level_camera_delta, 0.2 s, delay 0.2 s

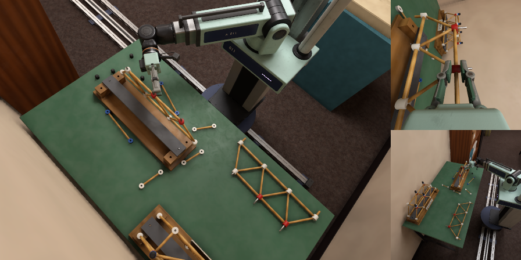R -39 796 476, 21 9 -97, -10 -99 -11, 19. Base. Camera 1012, 12 92 38, 99 -12 0

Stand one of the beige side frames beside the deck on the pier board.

R484505528488500511481 B500500500
